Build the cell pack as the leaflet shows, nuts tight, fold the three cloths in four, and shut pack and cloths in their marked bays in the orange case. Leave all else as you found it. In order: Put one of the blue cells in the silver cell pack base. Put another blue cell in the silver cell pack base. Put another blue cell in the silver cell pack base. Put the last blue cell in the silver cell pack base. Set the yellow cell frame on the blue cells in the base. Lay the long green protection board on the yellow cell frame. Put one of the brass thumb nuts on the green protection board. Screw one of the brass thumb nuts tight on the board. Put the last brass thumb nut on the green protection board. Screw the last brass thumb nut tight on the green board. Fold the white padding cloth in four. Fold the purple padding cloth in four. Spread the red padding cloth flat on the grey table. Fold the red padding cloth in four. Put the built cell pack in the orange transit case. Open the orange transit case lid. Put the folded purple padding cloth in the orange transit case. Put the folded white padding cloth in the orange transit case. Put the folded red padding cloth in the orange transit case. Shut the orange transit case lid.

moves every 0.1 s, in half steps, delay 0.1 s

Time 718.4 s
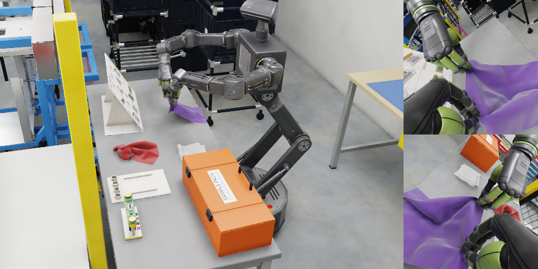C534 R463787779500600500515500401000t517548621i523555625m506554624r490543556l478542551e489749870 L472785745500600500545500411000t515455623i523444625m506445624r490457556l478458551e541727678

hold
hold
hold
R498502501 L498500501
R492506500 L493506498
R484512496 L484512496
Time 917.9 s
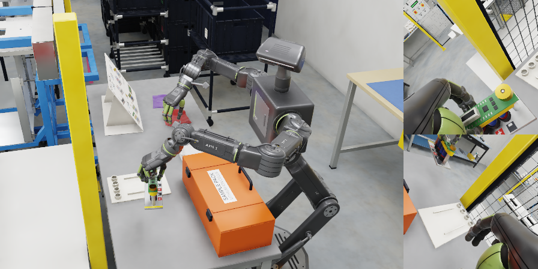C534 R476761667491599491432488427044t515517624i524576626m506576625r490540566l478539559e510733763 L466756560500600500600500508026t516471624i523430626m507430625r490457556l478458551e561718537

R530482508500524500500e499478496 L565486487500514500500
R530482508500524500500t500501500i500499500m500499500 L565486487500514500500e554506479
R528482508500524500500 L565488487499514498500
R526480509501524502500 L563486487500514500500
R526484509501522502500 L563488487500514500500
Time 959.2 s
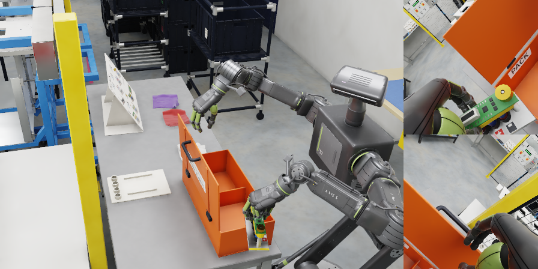C534 R509723592500600501413500451027t515526625i524568625m507568625r490540566l479539560e555709665 L553755513500600500600500503026t515471624i523430626m505430625r490457556l478458551e639722469

R518514572500478500500t500497500i500502500m500503500 L494496542500492500500
R518514572500478500500 L495494539500492500500
R517514570499478498500t500498500i500502500m499503500 L495496539500492500500
R516514568499478498500i500502500 L493498538500492500500
R517514570502478499500t500498500i500503500m500502500e523522554 L491496538500494500500
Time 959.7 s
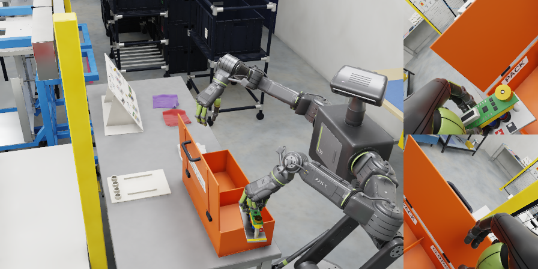C534 R513727611500600500425500434033t515523625i524571625m506571625r490540566l479539560e559717685 L551756524500600500599500511026t515471624i523430626m505430625r490457556l478458551e631717472

R517512570502478499500i500502500e526518553 L493496538500494500500
R516512568499478498500t500497500i500502500m500502500 L495496537500494500500
R517514570499478498500 L493496538500494500500
R516514568500478500500t500497500i500502500m500503500 L493496538500494500500
R515516569500478500500i500502500m500502500 L493496538500494500500
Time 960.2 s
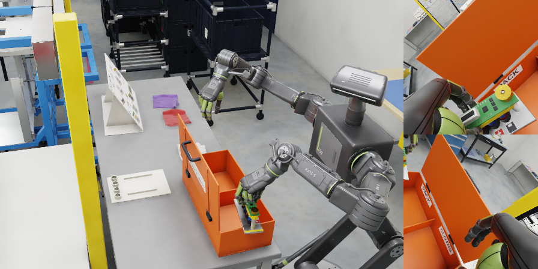C534 R517731631500600500441500419039t515520625i524574625m506574625r490540566l479539560e566724700 L548756534500600500599500517026t515471624i523430626m505430625r490457556l478458551e621714477

R511518565500478500500t500497500i500503500m500503500 L493496538500494500500e468482524
R507524563502478499500 L494498535500492500500e468482526
R502530562501476498500t500496500i500504500m500503500 L494496535501492502500e468486526
R500532561499476498500 L492496536501494502500e467488529
R498532561500476500500t500496500i500504500m500504500 L492496536500494500500e468486531
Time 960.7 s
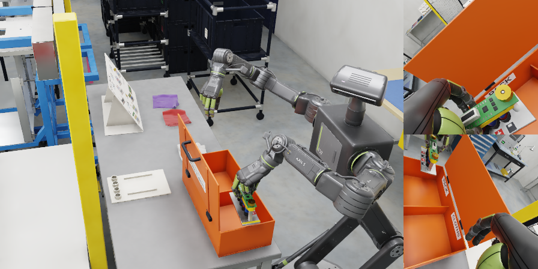C534 R518739649501600500460500408047t515516625i524578625m506578625r490540566l479539560e574730709 L545757544500600500597500523026t515471624i523430626m505430625r490457556l478458551e612710484

R498534561500476500500 L494496535500494500500
R499534559500476500500t501496500i500503500m500504500 L494496535500494500500
R499532559502476499500 L494496535500494500500
R499532559502476499500t500496500i500503500m500503500 L495496533500494500500
R499532559500476500500i500503500 L496496528500494500500
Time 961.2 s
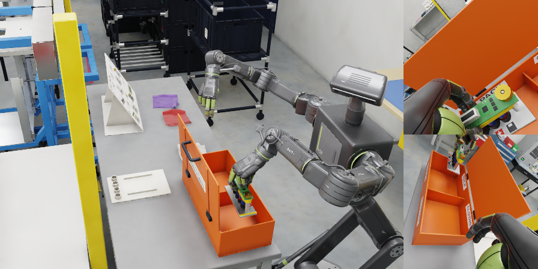C534 R517748666501600500482500402057t515511625i524582625m506583625r490540566l479539560e579734714 L543757554500600499596500529026t515471624i523430626m505430625r490457556l478458551e603707492

R498530555501478502500i500503500m500502500 L497496524
R500524542502482499500 L498496515501498502500
R502514527502488499500 L500496506
R503504510
R502498501 L504494499
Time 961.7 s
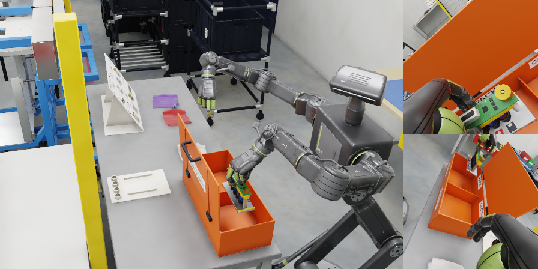C534 R516756678500600500499500400062t515509625i524585625m506585625r490540566l479539560e579737714 L541758559500600500595500531026t515471624i523430626m505430625r490457556l478458551e599706497

hold
hold
R504498499500498500500
hold
L503494497
L505496494
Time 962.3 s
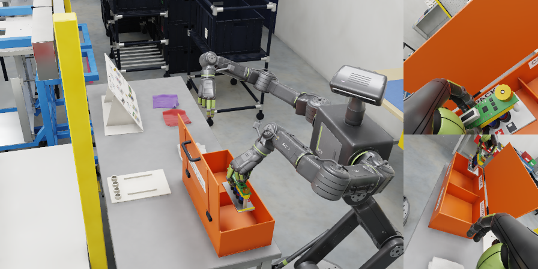C534 R516756678501600500499500400062t515509625i524585625m506585625r490540566l479539560e579737714 L541758559500600500595500531026t515471624i523430626m505430625r490457556l478458551e599706497

L505496494
hold
hold
hold
L502498499
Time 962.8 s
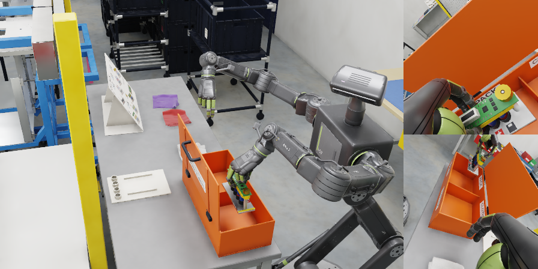C534 R516756678501600500499500400062t515509625i524585625m506585625r490540566l479539560e579737714 L541758559500600500595500531026t515471624i523430626m505430625r490457556l478458551e599707497

L499506498
L499518498500498500500
L498526499
L496536501500500500500e489514505
Re500494500 L496544501e489518503
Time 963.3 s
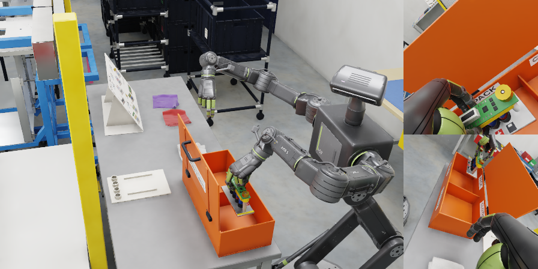C534 R516756678501600500499500400062t515509625i524585625m506585625r490540566l479539560e579737714 L540763559500600500595500532026t515471624i523430626m505430625r490457556l478458551e598709497

L498546501e488522502
L499544498e488524502
L501546498e488526502
L504546499e490524501
L504546499e489528503
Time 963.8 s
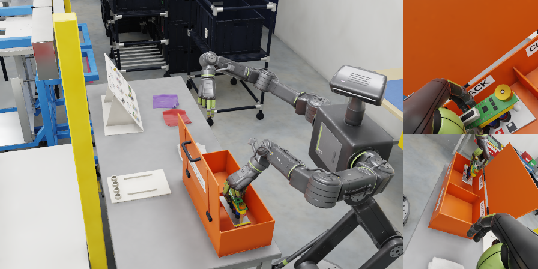C534 R516756678501600500499500400062t515509625i524585625m506585625r490540566l479539560e580736714 L539777559500600500595500532026t515471624i523430626m505430625r490457556l478458551e595715498

L504544499e490524503
L504538499
L504532499
L504520499
L503508497
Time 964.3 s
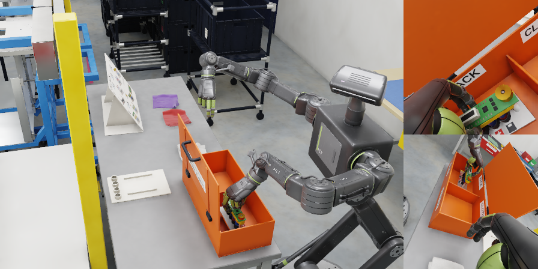C534 R516756678501600500499500400062t515509625i524585625m506585625r490540566l479539560e580736714 L539790559500600500595500532026t515471624i523430626m505430625r490457556l478458551e592722498

L504500499
hold
L502494499
hold
hold
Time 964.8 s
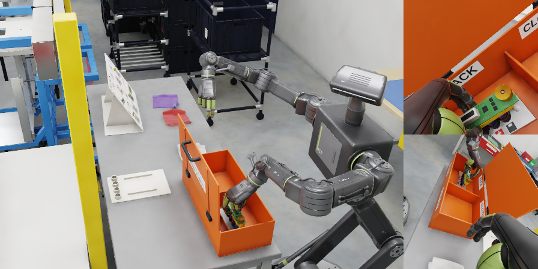C534 R516756678501600500499500400062t515509625i524585625m506585625r490540566l479539560e580736714 L539792559500600500595500532026t515471624i523430626m505430625r490457556l478458551e592723498

hold
hold
L503496497
L503498497
L504500499
L502500499
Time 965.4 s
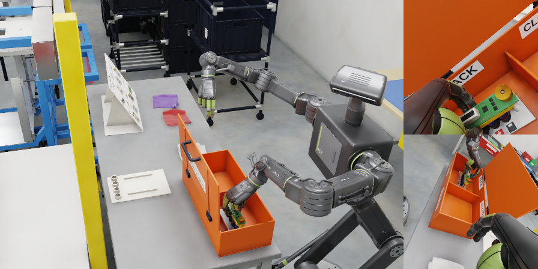C534 R516756678501600500499500400062t515509625i524585625m506585625r490540566l479539560e580736714 L539792559500600500595500532026t515471624i523430626m505430625r490457556l478458551e592723498

L502500499
L502500499
L504500499
L504500499
L504502499
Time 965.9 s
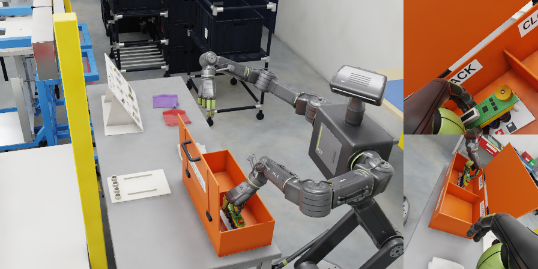C534 R516756678501600500499500400062t515509625i524585625m506585625r490540566l479539560e580736714 L539794559500600500595500532026t515471624i523430626m505430625r490457556l478458551e591724498

L504502499
L501500498
L501500498
L504500499
L504500499
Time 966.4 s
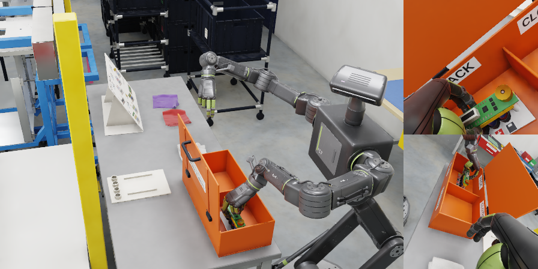C534 R516756678501600500499500400062t515509625i524585625m506585625r490540566l479539560e580736714 L539796559500600500595500532026t515471624i523430626m505430625r490457556l478458551e591726498

L504500499
L502500499
L502502499
L502494499
hold
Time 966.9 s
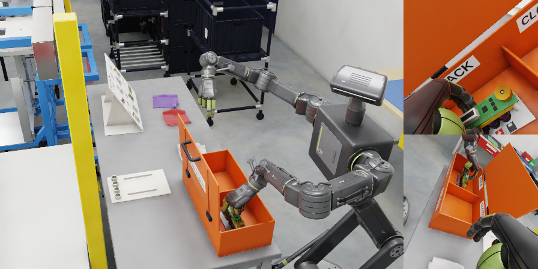C534 R516756678500600500499500400062t515509625i524585625m506585625r490540566l479539560e580736714 L539797559500600500595500532026t515471624i523430626m505431625r490457556l478458551e591726498

hold
hold
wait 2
L504496499
L504502499t503473490i499514496m500513495
Lt501490498i500505499m500505499
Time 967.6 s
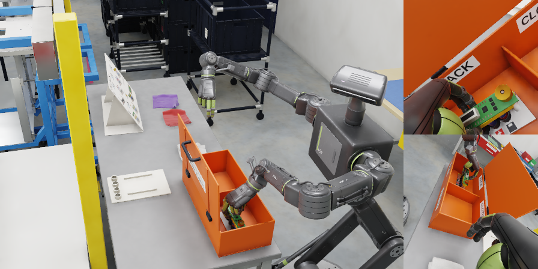C534 R516756678501600500499500400062t515509625i524585625m506585625r490540566l479539560e580736714 L539797559500600500595500532026t515471624i523430626m505430625r490457556l478458551e591726498

L501500498t500501500i500499500m500499500
Lt500503500i500497500m500497500
hold
Li500498500
Lt500507500i500496500m500496500r500501501l500501501
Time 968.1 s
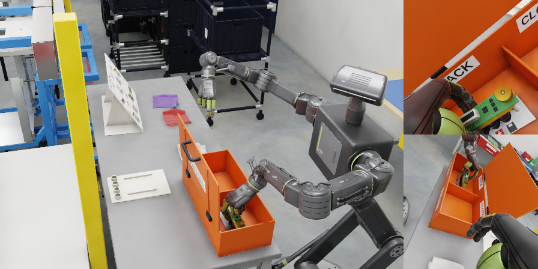C534 R516756678501600500499500400062t515509625i524585625m506585625r490540566l479539560e579736714 L539797559500600500595500532032t515475624i523428626m506428625r490457556l478458551e591727498

Li500498500m500498500r500500503
Lr500501504l501502505
Lt500501500m501501500r500501503l501501504
Lt500503500i500497500m501497500r500503504
Lr500502504l501502503
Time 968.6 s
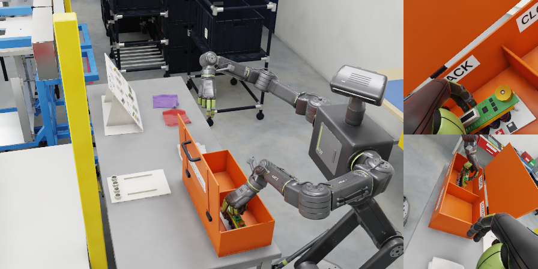C534 R516756678501600500499500400062t515509625i524585625m506585625r490540566l479539560e579736714 L539797559500600500595500532041t514482624i524425626m506426625r490458560l478460555e591727498

Lm500497500l501501503
Lr500500502
Lr500500502
Lr500500502l500500501
Ll500500501
Ll500500501
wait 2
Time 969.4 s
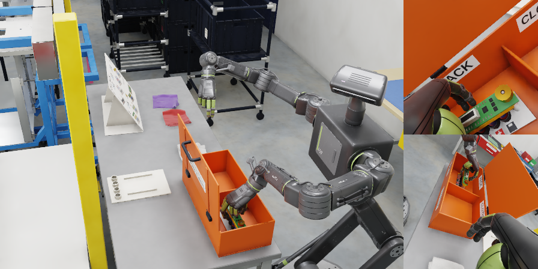C534 R516756678501600500499500400062t515509625i524585625m506585625r490540566l479539560e579736714 L539797559500600500595500532047t514484624i524422626m506422625r490460566l479461559e591727498

L502480499
L502460499
L504436499
L504420499
L504424499500504500500e515456495
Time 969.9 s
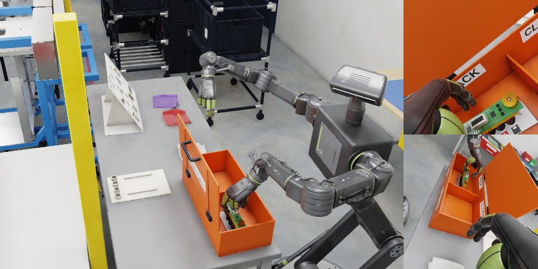C534 R516756678501600500499500400062t515509625i524585625m506585625r490540566l479539560e579736714 L539787559500600500595500532047t514484624i524422626m506422625r490460566l479461559e592723498

L506436500502510499500
L513454500502520499500
L517472501500526500500
L518482503501528502500
L518484503501530502500
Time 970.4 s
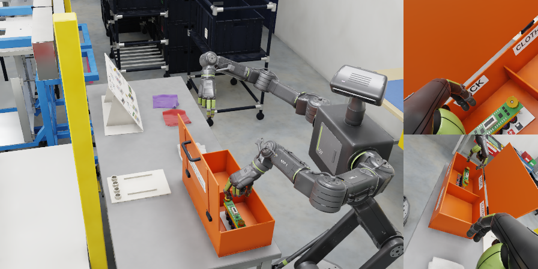C534 R516756678501600500499500400062t515509625i524585625m506585625r490540566l479539560e579736714 L542774560500600500599500516047t514484624i524422626m506422625r490460566l479461559e598715494

L518482503500530500500
L518482503500530500500
L520482502500530500500
L520482502502530499500e522494483
L518484503502530501500
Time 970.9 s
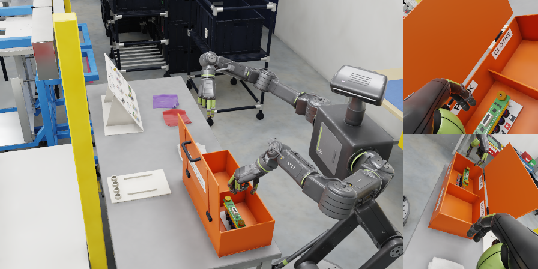C534 R516756678501600500499500400062t515509625i524585625m506585625r490540566l479539560e579736714 L546770561500600500599500487047t514484624i524422626m506422625r490460566l479461559e603716488

L517486501501528502500t501501500i500499500m500499500
L517490501500528500500
L515492502500530500500t500502500i500498500m500498500
L515494502500530500500
L515496502502528499500t500502500i500498500m500498500
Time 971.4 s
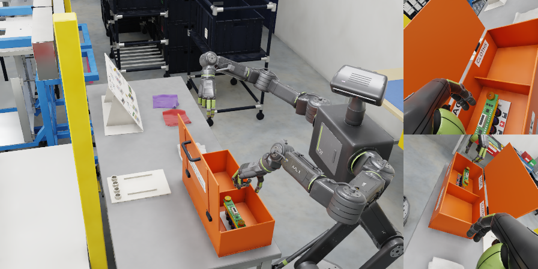C534 R516756678501600500499500400062t515509625i524585625m506585625r490540566l479539560e579736714 L550767562500600499592500460049t515485624i524421626m506421625r490460566l479461559e608716484

L515496502502530501500
L515496502501530502500t500502500i500498500m500498500
L515494502500528500500t500502500
L515494502500528500500t500503500i500498500m500498500
L515496502500530500500t500502500
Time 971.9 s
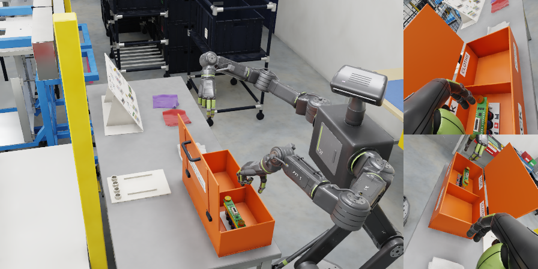C534 R516756678501600500499500400062t515509625i524585625m506585625r490540566l479539560e579736714 L554766563500600500577500436054t515488624i524419626m506418625r490460566l479461559e611719481

L515496502502530499500t500502500i500498500m500498500e503506497
L515496502502530499500
L515494502501530502500t500502500i500498500m500498500
L515494500501528502500i500498500m500498500
L515496500500528500500t500502500
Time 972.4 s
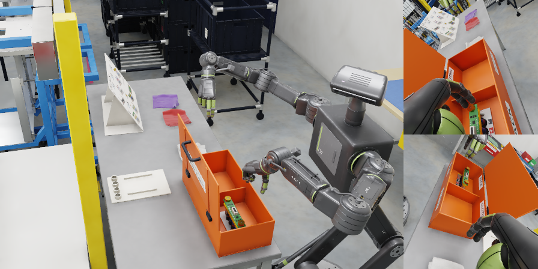C534 R516756678501600500499500400062t515509625i524585625m506585625r490540566l479539560e579736714 L558766564500600500555500416059t515491624i524416626m506416625r490460566l479461559e612722480

L513498500500524500500
L509496502500516500500
L506496500500508500500
hold
hold
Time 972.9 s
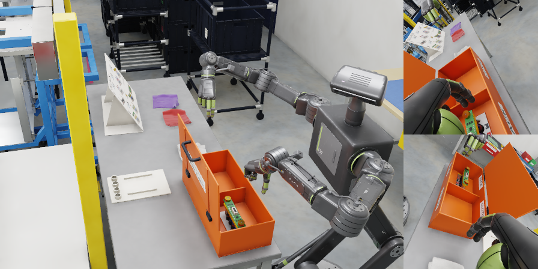C534 R516756678501600500499500400062t515509625i524585625m506585625r490540566l479539560e579736714 L560765565500600500541500409062t515492624i524415626m506415625r490460566l479461559e611724480

hold
B501496500
B503490500
B506482500
B508475500
L498500507 B510468500
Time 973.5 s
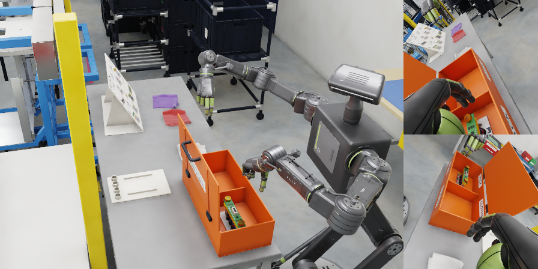C534 R513755682500600501499501400062t515509625i524585625m506585625r490540566l479539560e577736718 L557765568500600501541501409062t515492624i524415626m506415625r490460566l479461559e609724484

B512462499
B514457499
B515452500
B516448500
B517444499
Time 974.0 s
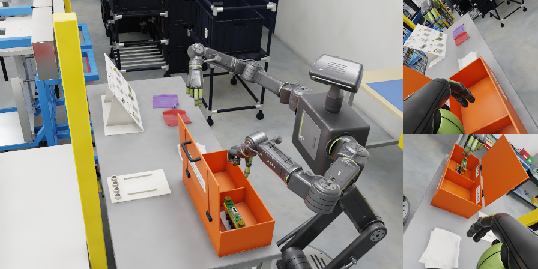C534 R500756703500600500499500400062t515509625i524585625m506585625r490540566l479539560e565736737 L544765590500600500541500409062t515492624i524415626m506415625r490460566l479461559e597724503

B518442499
B519440500
B520439500
B519440499
B519441499
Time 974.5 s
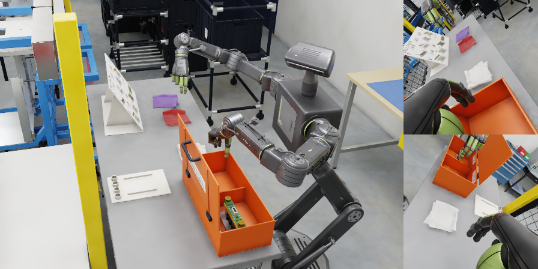C534 R483756734501600500499500400062t515509625i524585625m506585625r490540566l479539560e548736767 L526765620500600500541500409062t515492624i524415626m506415625r490460566l479461559e579724533

B518443500
B517446500
B516450499
B515454499
B513459500
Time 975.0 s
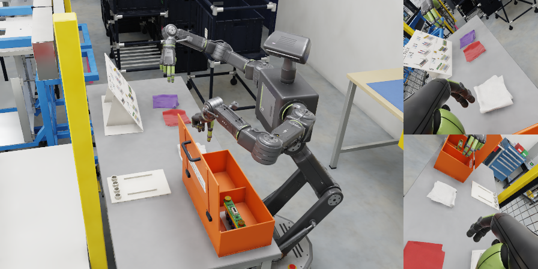C534 R467756761501600500499500400062t515509625i524585625m506585625r490540566l479539560e532736795 L510765648500600500541500409062t515492624i524415626m506415625r490460566l479461559e562724560

B511464500
B509471500
B507478500
B505485500
B502491500
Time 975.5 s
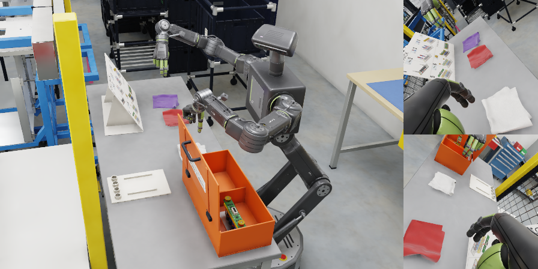C534 R458756776501600500499500400062t515509625i524585625m506585625r490540566l479539560e522736811 L501765663500600500541500409062t515492624i524415626m506415625r490460566l479461559e553724577

hold
hold
hold
hold
hold
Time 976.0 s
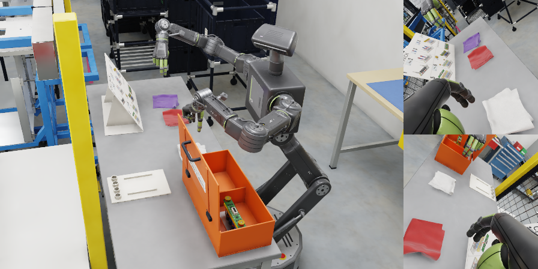C534 R458755777500600500499500400062t515509625i524585625m506585625r490540566l479539560e521736813 L501765663500600500541500409062t515492624i524415626m506415625r490460566l479461559e551724579

hold
hold
hold
hold
hold
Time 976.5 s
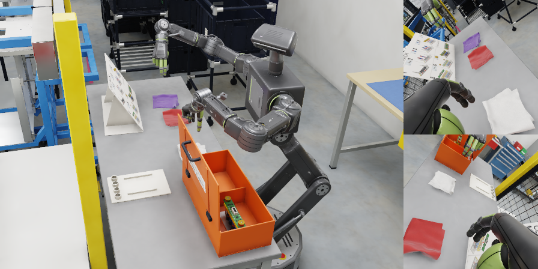C534 R457756777501600500499500400062t515509625i524585625m506585625r490540566l479539560e521736813 L500765664500600500541500409062t515492624i524415626m506415625r490460566l479461559e551724579

R502504506 L502504499
R500512515t500501500i500499500m500499500 L502510501500502500500
R500526529500498500500t500500499 L505518503500504500500
R501538544t500501500 L505528503500506500500t500499500m500501500
R500548554500496500500i500499500 L505540503500506500500
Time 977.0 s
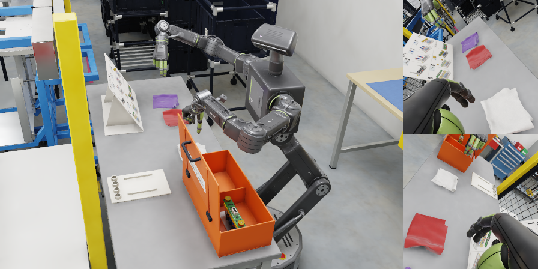C534 R457760782501600500500500400060t515509624i524585625m506584625r490540566l479539560e522737814 L500769664500600500539500408062t515492624i524415626m506415625r490460566l479461559e551725579

R497554559t500502500 L506548505500508500500
R498558563501496502500t500501500i500499500m500499500 L506554505500510500500i500501500
R498560563501496502500 L506558505501510502500i500500499
R498560557500496500500i500499500m500499500 L506560506501510502500t501494500i500502500m500503500r500500499e491524505
R501564550502496499500 L506560506500510500500t501500500i500501500m500501500r500499500
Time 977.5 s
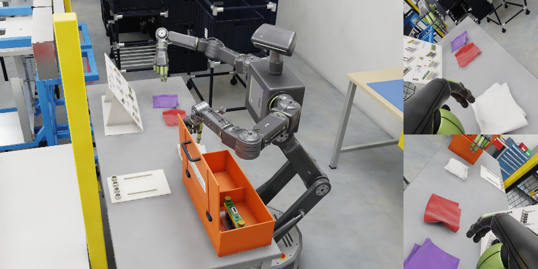C534 R456777800500600499503499400058t515510624i524584625m506584625r490540566l479539560e524740815 L501783666500600500531500405060t515491624i524416625m506416625r490460566l479461559e549733579

R501570546502496501500 L506556505500508500500t500494499i500504500m500504499r500500499
R500572540501496502500 L506550505501508502500t500501500i500501500m500499500r500500501
R502568533500496500500 L506542505500508500500m500499500
R501558525 L503532503500506500500
R501538516502498499500 L502520499i500499500
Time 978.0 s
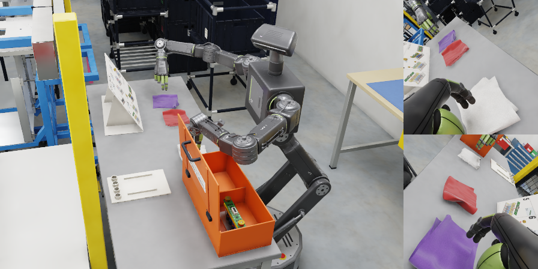C534 R455797811500600499507499400058t515510624i524583625m506583625r490540566l479539560e520746812 L502798668500600500523500403056t515489624i524418625m506417625r490460566l479461559e546740581

R503522510 L504512499
hold
L504500499500502500500
hold
R502498499
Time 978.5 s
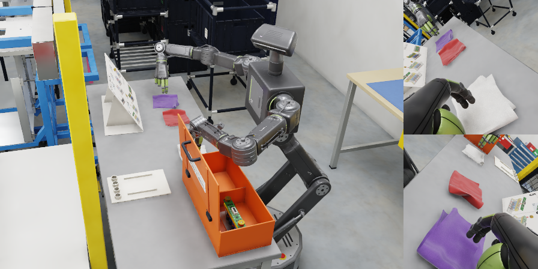C534 R455801813501600500507500400058t515510624i524583625m506583625r490540566l479539560e517748809 L502800668500600500521500402057t515489624i524417625m506417625r490460566l479461559e546742582

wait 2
R503496497
hold
R504498499
R504502499 L504502499
R504508499498500501500 L504508499502500501500
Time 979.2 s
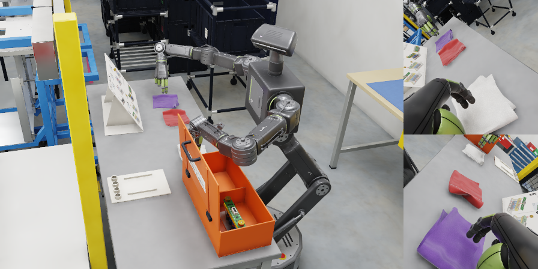C534 R455802813500600500507500400058t515510624i524583625m506583625r490540566l479539560e517748809 L502800668500600500521500402057t515489624i524417625m506417625r490460566l479461559e546742582

R502514499498502501500 L504516499
R504520501498502501500 L502522499502500501500
R505526503496502501500 L504528499504500501500
R503526503496504499500 L504528501505500503500e504514499
R502522501496502499500 L504524499505498503500
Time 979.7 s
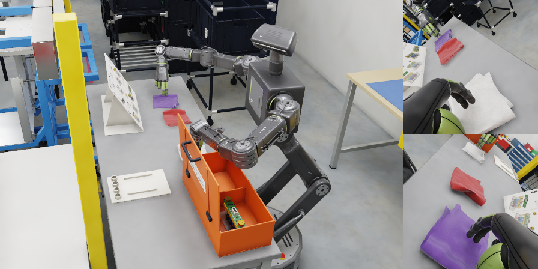C534 R455807814500600497506497400058t515510624i524583625m506583625r490540566l479539560e516750807 L502806668500600503521503402057t515489624i524417625m506417625r490460566l479461559e547746581

R504516499 L502516499
R504510499500502500500 L502510499
L504504499
R504498499 L504500499
hold
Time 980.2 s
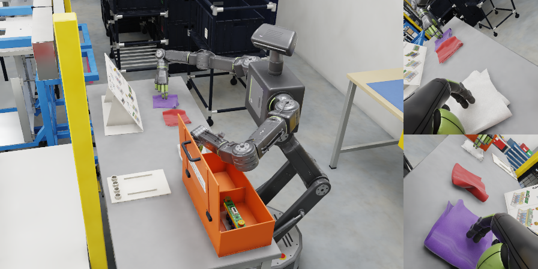C534 R455812814501600495504495400058t515510624i524583625m506583625r490540566l479539560e511752803 L502810669499600505522505403057t515489624i524417625m506417625r490460566l479461559e547748581

hold
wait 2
R503500497 L502502499
R503506497 L502508499
R503508497 L502510499
R503506497 L502508499
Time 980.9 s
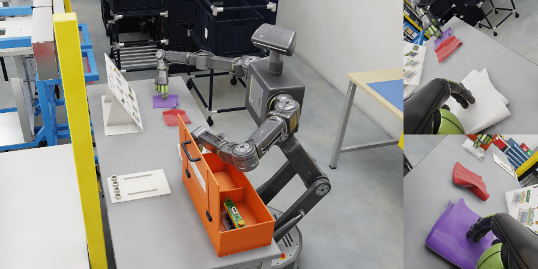C534 R455813815501600495504495400058t515510624i524583625m506583625r490540566l479539560e510752801 L502811669499600505522505403057t515489624i524417625m506417625r490460566l479461559e547748581

R506502498 L504506499
R505502496 L504504499
R505502496 L502504499
L502504499
R503502497 L502504499
